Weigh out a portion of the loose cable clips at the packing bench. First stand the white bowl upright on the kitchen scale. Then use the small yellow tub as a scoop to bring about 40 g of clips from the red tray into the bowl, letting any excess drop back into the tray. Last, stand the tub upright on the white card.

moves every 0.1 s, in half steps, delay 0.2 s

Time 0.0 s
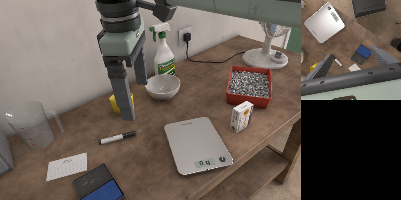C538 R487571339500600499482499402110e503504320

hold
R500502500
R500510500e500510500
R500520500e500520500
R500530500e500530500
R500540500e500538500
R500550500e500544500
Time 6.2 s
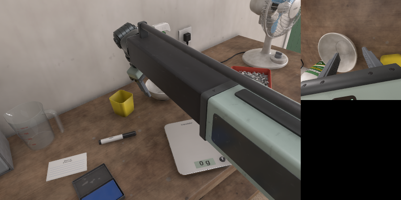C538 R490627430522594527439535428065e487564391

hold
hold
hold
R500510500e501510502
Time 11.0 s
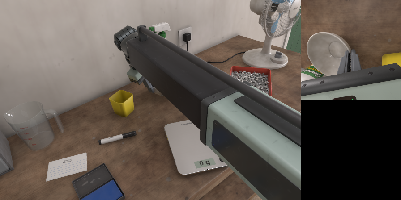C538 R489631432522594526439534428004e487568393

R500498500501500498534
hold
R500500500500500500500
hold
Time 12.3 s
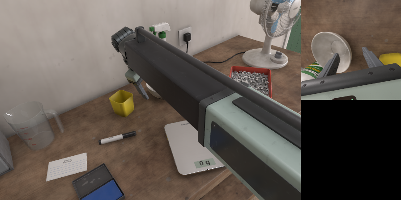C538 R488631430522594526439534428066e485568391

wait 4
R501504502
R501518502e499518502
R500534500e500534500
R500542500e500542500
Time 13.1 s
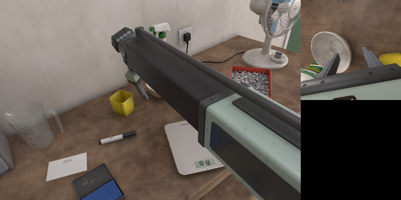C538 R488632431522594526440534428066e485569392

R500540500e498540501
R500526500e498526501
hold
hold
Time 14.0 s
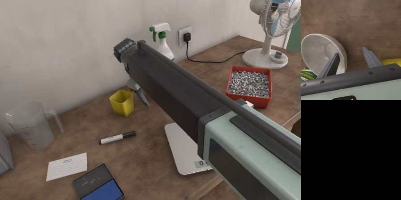C538 R488640431522594526440534428066e486577392

R506500507500500500460
R502498499500500500460
R502498499500500500467
R500500500
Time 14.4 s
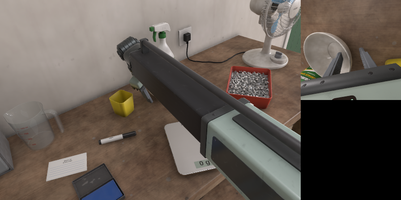C538 R490640433522594526440534428033e487577394

hold
hold
hold
hold
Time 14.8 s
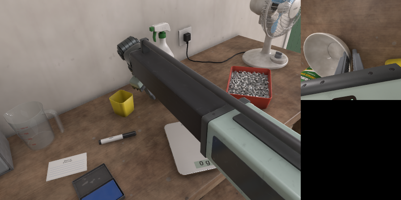C538 R490640433522594526439534428012e488577394

R501494502
R501482502e498482499
R500464500e498468499
R501456498e497458497
R499458498e496462495
R500472500e498476499
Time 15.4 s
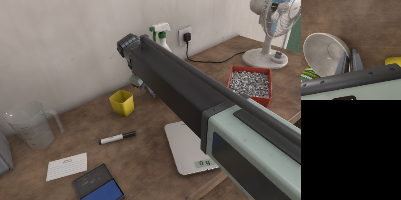C538 R490637434522594526439533428012e488573395

Re498492499
hold
hold
R500498500503500497500
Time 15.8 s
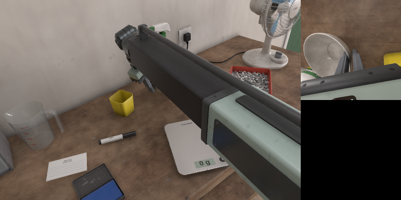C538 R490631433521594526439533428012e488568395

hold
R505498482502502499500
R513498457500504500500
R522496428502506499500
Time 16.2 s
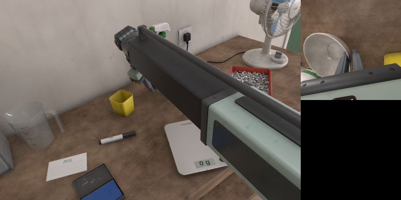C538 R490631434522594526440535428012e487568394

R526498406501506498500
R530498390499508498500
R531498386500508500500
R533498385500508500500
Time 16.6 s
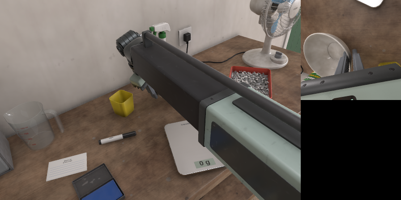C538 R494631420523594526437535431012e491568381

R533498385499508498500
R533498385499510498500
R533500385499510498500
R531500392499508498500
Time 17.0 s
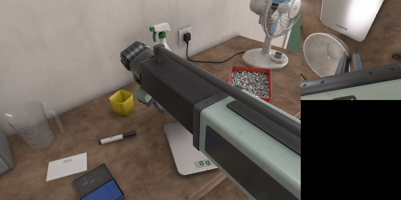C538 R501631396524594525433535434012e498568359

R528498403499506498500
R521498424500506500500
R516498444
R510498466
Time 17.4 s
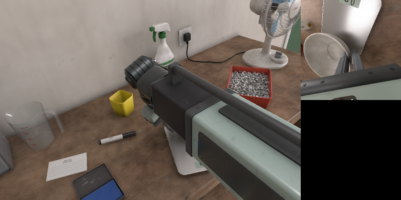C538 R507631374526594523429535438012e504568338

R502498485499502498500
hold
R500498500499500498500
hold
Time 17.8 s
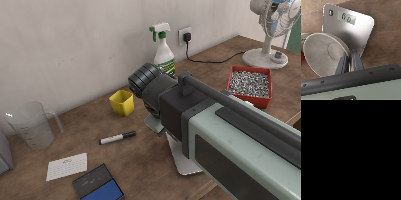C538 R510631366526594522428534440012e507568330

hold
R500504500
R500514500e500516500
R500524500e500526500
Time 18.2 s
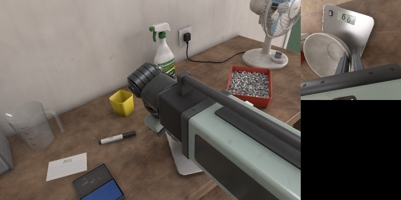C538 R510631366526594522428534440012e506568331

R500524500e500526500
Re500516500
R500502500
hold
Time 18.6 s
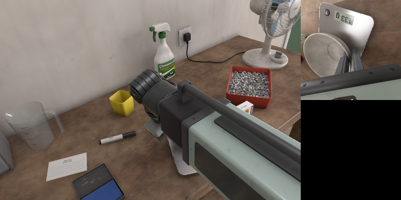C538 R510635366527594523428535440012e506573330

hold
R501502502499500502538
hold
hold
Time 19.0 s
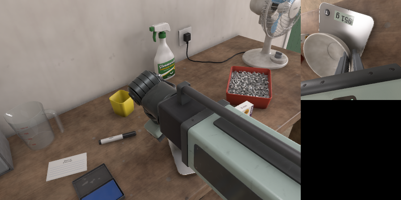C538 R510635366527594523428535440012e506573330

hold
hold
hold
hold
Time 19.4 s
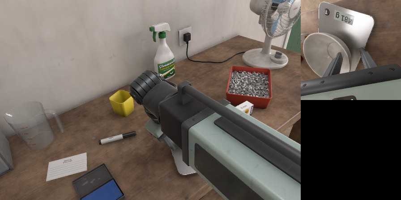C538 R510636366526594522428534440050e506573331

hold
hold
R500490500e500490500
R500474500e500474500
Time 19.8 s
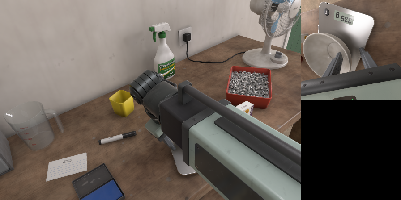C538 R510636366526594522428534440050e507573331

R500456500e498460499
R500448500e495454497
R500446500e498452499
R500454500e501454502
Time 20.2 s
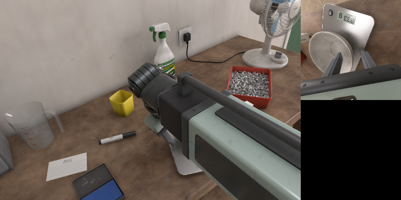C538 R510628366526594522428535440050e506566331

R500470500e501468502
hold
hold
hold
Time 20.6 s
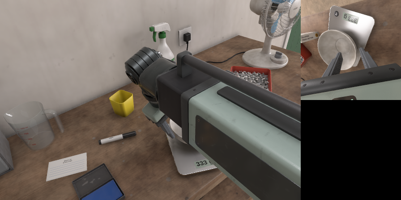C538 R510622366526594522428534440050e507559331

hold
R493494512500490494503
R485490527500478485508
R475484544500466477500
R468478556500458471514
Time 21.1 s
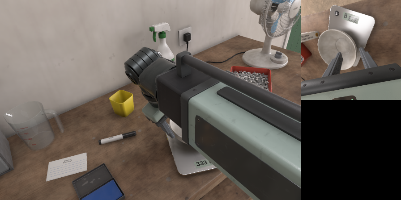C538 R509622367527594523430535438050e506559331

R457470563501452465500
R451466565500450461506
R445462565499450459500
R441458564499450457506
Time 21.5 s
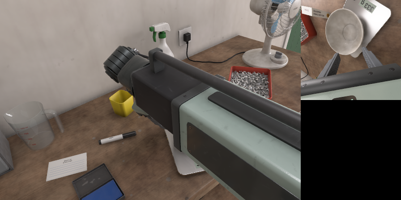C538 R501617379539586533464548420070e489559338

R436456561497452457500
R433452558496454455506
R428448555496456454500
R423446552495456452506
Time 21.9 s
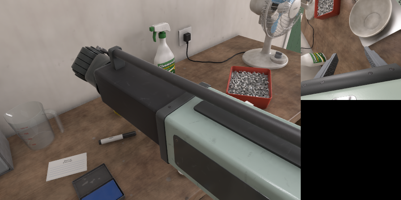C538 R489608392549573547509549413082e470559343

R418444547495458450500
R412440543495460450506
R409438539497464449500
R411440532495468452504
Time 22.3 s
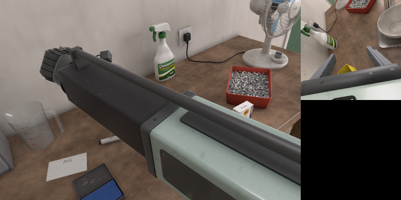C538 R474599402555560558546537419088e456559346

R422446525496474455500
R432454518498478463500
R449464512499484473500
R463474508499488480500
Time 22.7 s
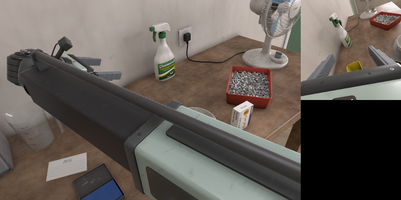C538 R454586409558541570574510433098e433559346

R481486505
hold
hold
hold
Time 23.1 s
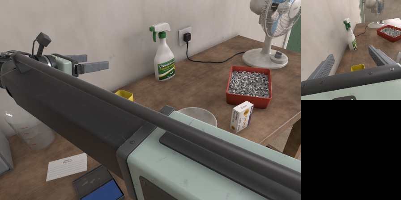C538 R448582411558535574579500438098e429559346

R500498500500500500500
hold
R500504500
R500516500e500516500
R502528499e500530500
R500540500e499540498
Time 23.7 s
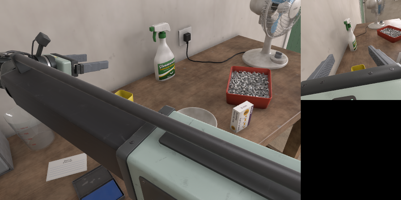C538 R448582411558534574579500438098e429559346

R500548500e500544500
R500556500e501546502
R500556500e502546501
R500554500e501546502
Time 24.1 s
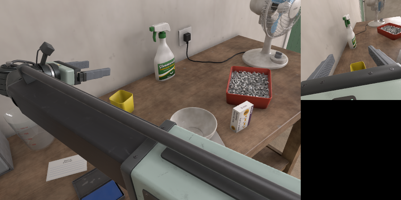C538 R448591411558535574579500438098e429569346

R500552500e500546500
R500550500e500546500
R500550500e500546500
R500552500e500546500
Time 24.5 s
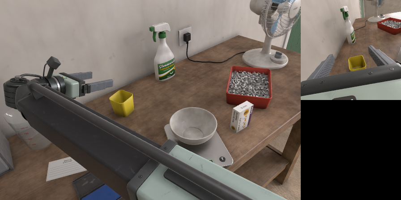C538 R448602411558536574579500438098e429579346

R500550500e500546500
R500548500e500546500
R500550500e500546500
R500550500e500546500
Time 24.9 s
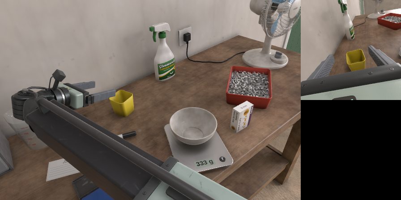C538 R448612411558536574579500438098e429589346

R502550499e502546499
R502552499e502546499
R500550500e500546500
R500546500e498546501
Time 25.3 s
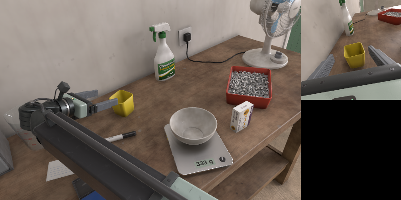C538 R448622410558536574579500438098e429599346

R500536500e497544497
R500524500e498530499
Re498512499
hold
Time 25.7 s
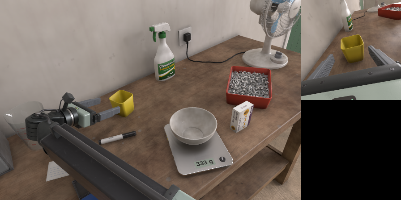C538 R448630411558534574579500438098e429608346

hold
hold
R515500517500498500500
R528500536500496500500
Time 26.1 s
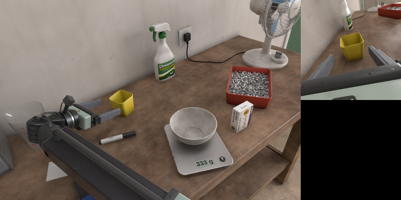C538 R448631411558534574579500438098e429608346

R540500549500496500500
R539500552500494500492
R535500544
R527500532500496500500
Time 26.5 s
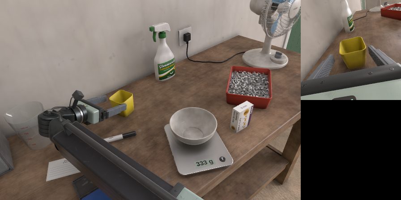C538 R455631420556534576581500441098e436608353

R513500517
R506498507
hold
R500500500500500500465
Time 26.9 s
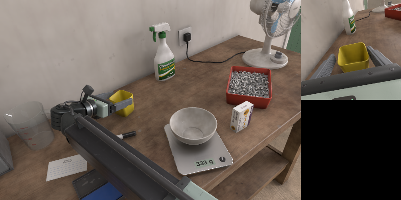C538 R458631424554534577582500442090e440608356

hold
hold
hold
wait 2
R499496498
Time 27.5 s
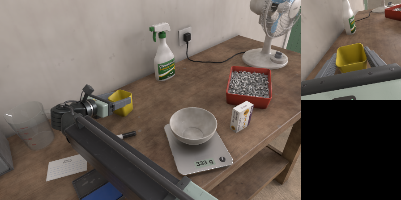C538 R458631424554534577582500442074e440608356

R499484498e499486498
R500468500e500470500
R500452500e498458501
R500442500e498454499
R500440500e498454499
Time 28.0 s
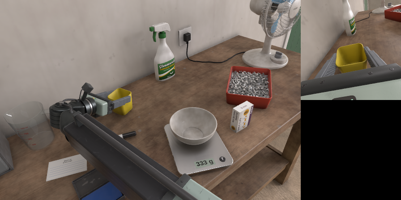C538 R458628424554534577582500442074e440605356

R500444500e498454499
R500446500e498454499
R500448500e500454500
R500458500e501454502
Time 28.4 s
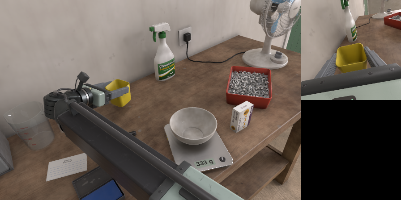C538 R458615424555533577582500442074e440592356

R500474500e501466502
R500490500
hold
hold
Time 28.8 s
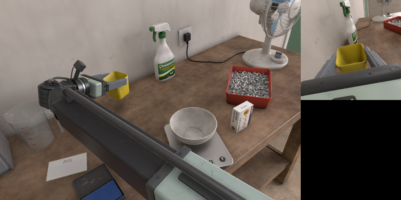C538 R458608424554534577582500442074e440585356

hold
hold
R522500513506504509500
R547502527511508518500
R574506544516514529500
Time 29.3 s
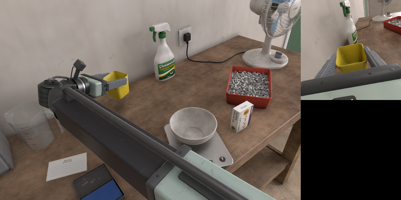C538 R458608424554534577582501442074e442585357

R595508553520518536500
R611508557526520543500
R619508555527522545500
R622508552529524546500
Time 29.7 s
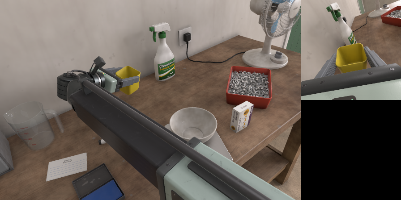C538 R475610434555536575572526435074e458585366

R623508549529524546500
R628508544530526548500
R631506539532526547500
R629504533531526545500
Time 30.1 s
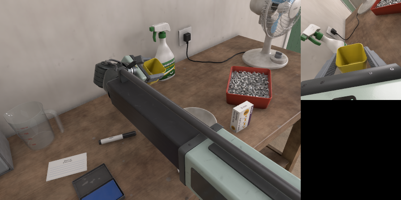C538 R497611444555539574549556434074e475585374

R633506530531526545500
R632504526531528545500
R632504522533528547500
R633502516536528548500
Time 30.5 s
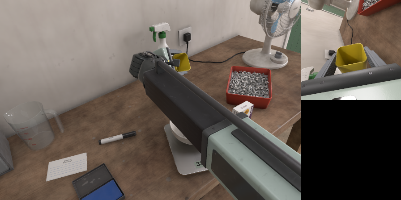C538 R525613451555541573513582444074e499585381

R634502511535528546500
R635500507535528546500
R633500503535528546500
R624504497536528550500
